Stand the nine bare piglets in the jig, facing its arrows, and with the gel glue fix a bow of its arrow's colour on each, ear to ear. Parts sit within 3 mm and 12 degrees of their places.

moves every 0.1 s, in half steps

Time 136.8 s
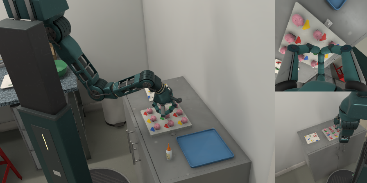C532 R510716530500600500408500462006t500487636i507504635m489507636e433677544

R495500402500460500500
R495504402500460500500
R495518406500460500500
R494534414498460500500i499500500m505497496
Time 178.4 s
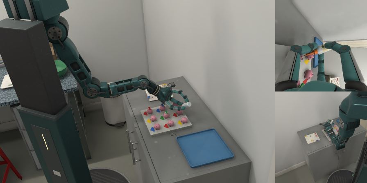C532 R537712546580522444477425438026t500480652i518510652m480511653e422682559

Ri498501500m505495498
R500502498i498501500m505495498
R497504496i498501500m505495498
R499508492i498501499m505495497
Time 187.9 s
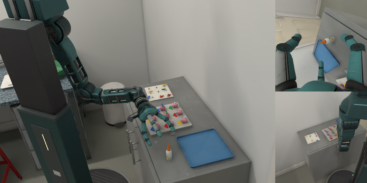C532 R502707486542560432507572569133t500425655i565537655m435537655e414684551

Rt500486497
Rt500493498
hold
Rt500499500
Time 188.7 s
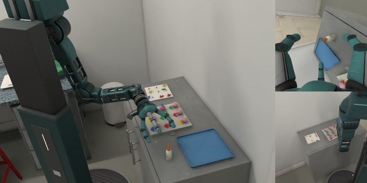C532 R502704489545561434507571570127t500429653i562536653m438536653e413684552

R506488588514486496500t500505500i490494500m510494500
R506492606518482496500t500505500i490494500m510494500
R508498616520478499500t500505500i490494500m510494500
R510500618520476501500t500507500i490494500m510494500
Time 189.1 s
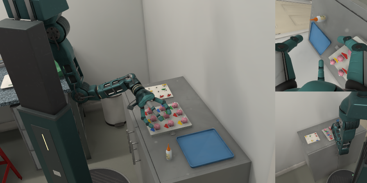C532 R504703513554567450498561579103t500436653i550529653m450529653e408685555

R510498616521476503500t500508500i490494500m510494500
R510498616521476505500t500508500i490494500m510494500
R510500618519474506500t500508500i490494495m510494495
R512500617519474507500t500508500i490494490m510494490
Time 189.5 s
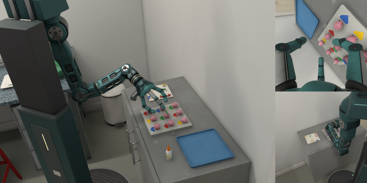C532 R506703538559575470481549585075t500447653i537521650m463521650e406685557

R512500617519474509500t500509500i490494486m510494486
R512498615520474511500t500511495i490494489m510494489
R510498616518474514500t500512491i491495494m510494494
R512498617516474516500t500511488i491495498m509495498
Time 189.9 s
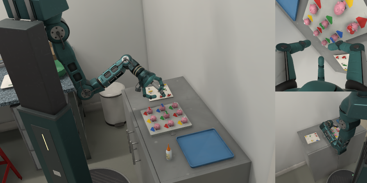C532 R508703564555583491461536585046t500461646i524514637m476514637e411684560

R512500617515474518500t500512489i495497499m505497499
R512502617515474520500t500510493i495497500m505497500
R511512614512476527500t500507497i495497500m504497500
R513532607505478536500t500505499i496498500
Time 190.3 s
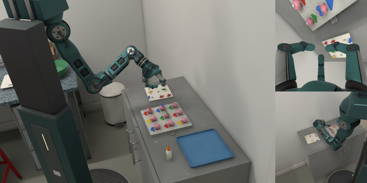C532 R510705589540591507442520579029t500473637i518510637m482510637e421681568

R514552589498482545500t500505499
R512566559491488552500t500505500
R508562529488494548500t500502499i498499499m502499499
R503542510491498536500t500502499i497498498m503498498
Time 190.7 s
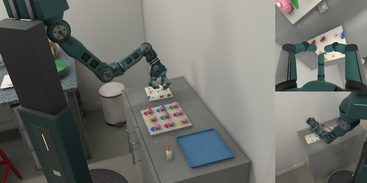C532 R511718600506600502432503573023t500478636i516509636m484509636e438672578

R500524502493500521500t500503500i501500500m500500499
Rt500502500i499499499m502499499
Rt500502501i502501501m498501501
R500500498500500500500
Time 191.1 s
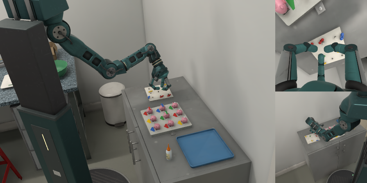C532 R511720600500600500432500573020t500481636i516509636m485509636e442669581

hold
R500500500
R498506500
R496518501500496500500
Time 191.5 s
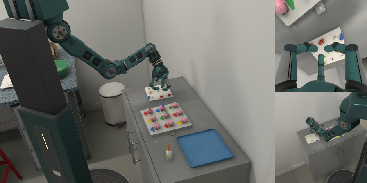C532 R511721600500600500432500573021t500481637i516510636m484510636e442669580

R496532501500494500500
R494548501500494500500
R496552501500494500500
R498540500
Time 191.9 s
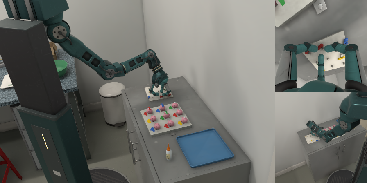C532 R510730600500600500429500570022t500481637i517510636m483510636e441670580

R500526500
R500520500
R500514500
R500508500
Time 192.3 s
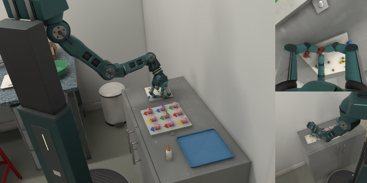C532 R510734600500600500429500570021t500481636i517510636m484509636e441670580

hold
hold
Rt500505500i496498500m504498500
hold
hold
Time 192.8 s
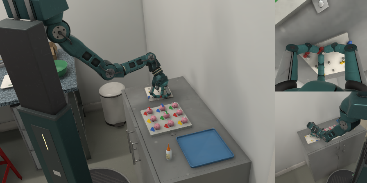C532 R510734600500600500429500570015t500485636i514508636m486508636e441670580

R498504500t500503501i496498501m504498501
Rt500499500i500500501m500500501
Rt500500499i498499499m502499499
Rt500501498m502499498
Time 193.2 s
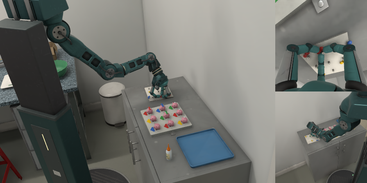C532 R510734600500600500429500570013t500485636i513507636m487507636e441670580

Rt500503499i498499499m502499499
hold
hold
hold
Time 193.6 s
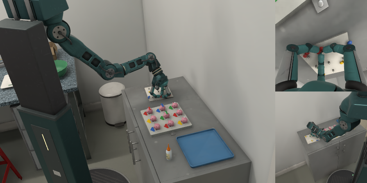C532 R510734600500600500429500570012t500485636i512507636m488507636e441670580

R498502498
R498494498
R498484498502502498500
R500478498516512486500i498498499m502498499
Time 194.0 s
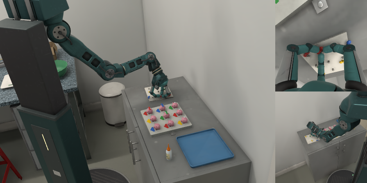C532 R510732600501600500429500570012t500486636i512507636m487507636e440670579

R495478497530526472500
R495476493545542462500i498498498m502498498
R495472491555552460500i498498498m502498498
R496470488560558464500
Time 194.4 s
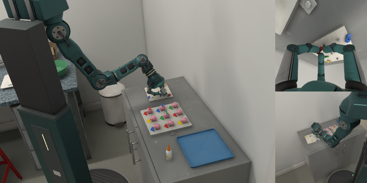C532 R510727600529592526450491586012t500486637i512507636m488507636e426679570

R500468486562562467500
R504470483563566471500
R505474479562566478500
R508478473562568482500
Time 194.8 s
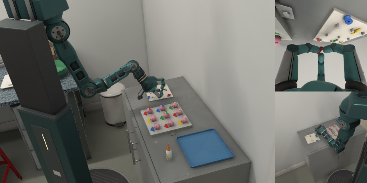C532 R511720596563567541488457589012t500486637i512507636m488507636e413684562

R510482470563568485500
R512486468563570487500i499498499m501498499
R514490466563570489500
R514494466561570492500
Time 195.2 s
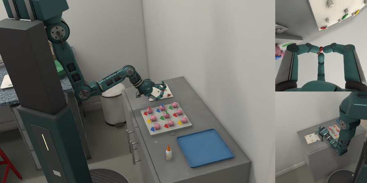C532 R515716589586543527521421558012t500486637i512507636m488507636e408685559

R514496466562572494500
R516498466560572496500
R516500466560572496500
R516500466560572498500i499498498m501498499
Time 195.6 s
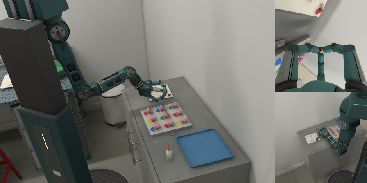C532 R518715581594534495534406503012t500486637i512507636m488507636e409685560

R516498468562572498500i499498498m501498499
R518498467562572498500i499498498m501498499
R516500466561572500500i499498499m501498499
R516498468561572500500i499498499m501498499
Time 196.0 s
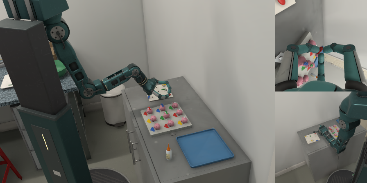C532 R521715573583542464519417447012t500486637i512507636m488507636e415684562

R516496468561572500500i499498499m501498499
R516498468559572502500i499498499m501498499
R518498467559572502500i499498499m501498499
R518498467559572502500i499498499m501498499
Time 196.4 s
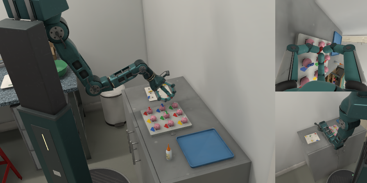C532 R524715566559562449482448416012t500486637i512507636m488507636e424681563

R516498466561572504500i499498499m501498499
R516498466561572506500i499498499m501498499
R516500466560572508500i499498499m501498499
R516502466558572508500i499498499m501498499
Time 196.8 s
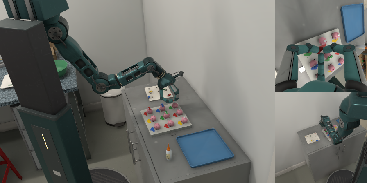C532 R527716559530586458438484423012t500486637i512507636m488507636e435677560

R516504466558572510500i499498499m501498499
R514506468556570513500i499498499m501498499
R512508470552566515500i499498499m501498499
R507510481540552515500t500503498i499498499m501498499
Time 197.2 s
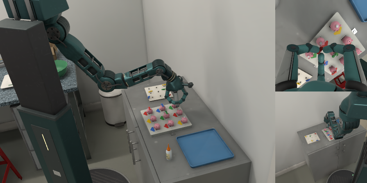C532 R529717553506599488408501461012t500486637i512507636m488507636e444672554

R505510489528534510500i499498499m501498499
R502506498513516504500i499498499m501498499
Ri499498499m501498499
R498498502500500500500i499498499m501498499
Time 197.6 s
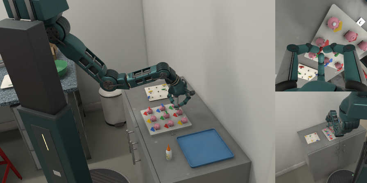C532 R530719552500600500403500476012t500486637i512507636m488507636e447670552

Ri499498499m501498499
R500502498i499498499m501498499
R501508496499498496500i499498499m501498499
R503516495499498492500i499498500m501498499
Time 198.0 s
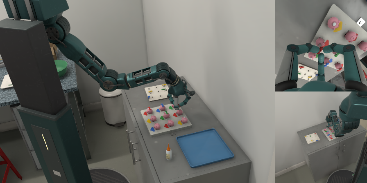C532 R530719552501600500403501476012t500486637i512507636m488507636e447670552

R501520496499498492500i499498500m501498499
R500520498499500494500i499498499m501498499
R500516498i499498499m501498499
R500512500i499498499m501498499
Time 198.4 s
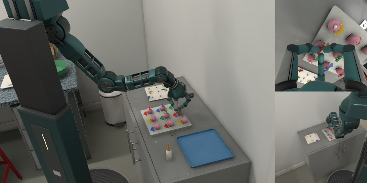C532 R530723551505600500403505475012t500486637i512507637m488507636e444672552

R500508500i499498499m501498499
R500506500i499498499m501498499
Ri499498499m501498500
Ri499498499m501498500
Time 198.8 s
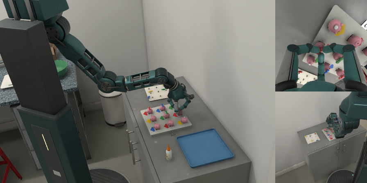C532 R530725551505600500403505475010t500487636i512507636m488507636e444672552

Ri499498499m501498500
Ri499498499m500498499
Ri499498499m500498499
Ri499498499m500498499
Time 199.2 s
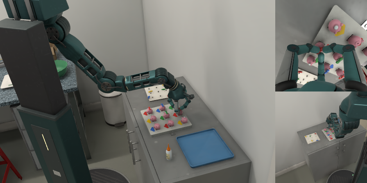C532 R530725551505600500403505475010t500487636i512507636m489507636e444672552

R500502502i499498499m500498500
Ri499498499m500498500
Ri499498499m500498500
Ri499498499m500498500
Ri499498499m500498500
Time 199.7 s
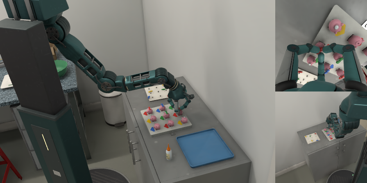C532 R530725551505600500403505475010t500487636i512507636m489507636e444672552

R500500500i499498499m500498500
R500498500i499498499m500498500
R500494500i499498499m500498499
R500492500i499498499m500498499
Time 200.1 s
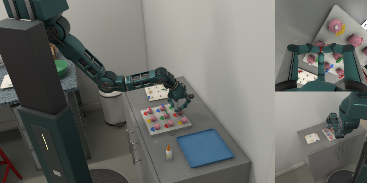C532 R530724551505600500403505475010t500487636i511507636m489506636e444672552

R500492500i499498499m500498499
R500494500i499498499m500498500
Ri499498499m500498500
Ri499498499m501498499
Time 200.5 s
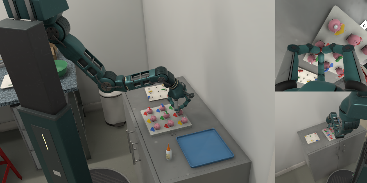C532 R530723551505600500403505475008t500488635i510506635m489506636e444672552

Rt500501500m502499499
Ri499499499
R498500498t500501500
R497502496
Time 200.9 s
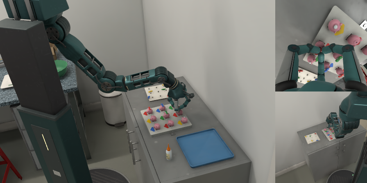C532 R530723551505600500403505475007t500488636i510506635m490506635e444672552

R497504496
R498506500
R500506500i499499500
R500506500
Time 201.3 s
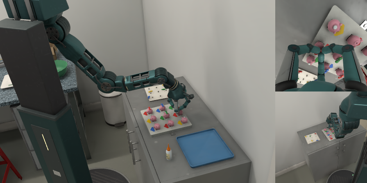C532 R530724551505600500403505475006t500488636i510506635m490506635e444672552

R500506500
R498508500
R498510500t500501500
R498512500
hold
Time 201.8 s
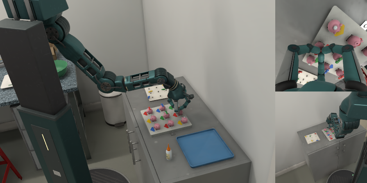C532 R530724550506600500403506475006t500488635i510506635m490506635e444672551

hold
R498508500
R498504500
R498502500
R498498500
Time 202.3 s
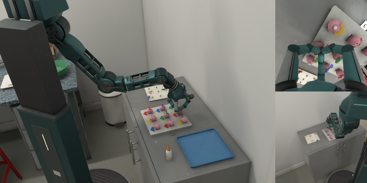C532 R530724550506600500403505475006t500488635i510506635m490506635e444672551

hold
Rm502499499
Rt500502499
hold
